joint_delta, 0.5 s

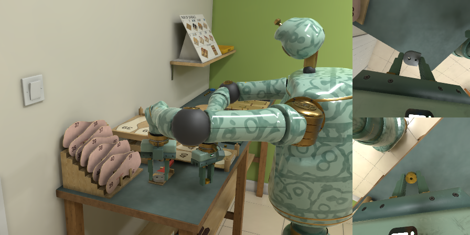R joints 91 -3 -101 93 112 -95 -25, 362 91 50, 0 1 -100, 48 88 0, 26. L joints 105 48 -107 104 121 -93 15, 479 242 111, 0 0 -100, -93 -37 0, 39. Torso joints 333. Base. Camera 18 1200 645, 37 -88 -30, -92 -39 2

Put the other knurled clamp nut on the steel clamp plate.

R613648455608559564924475 L500500500500500500500461 B500500500
